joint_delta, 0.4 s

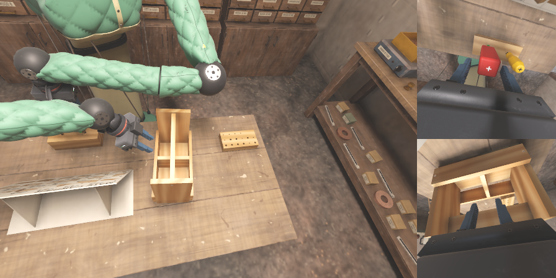R joints 87 48 -120 129 -141 38 -135, 586 -77 214, 30 49 -81, -85 52 0, 40. L joints 63 -2 -99 120 -117 97 97, 319 -256 221, 0 0 -100, -43 -90 0, 66. Torso joints 888. Base. Camera 950 -182 868, -35 39 -85, 58 80 13

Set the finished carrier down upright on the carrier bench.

L566479565536597536540500 B500500500
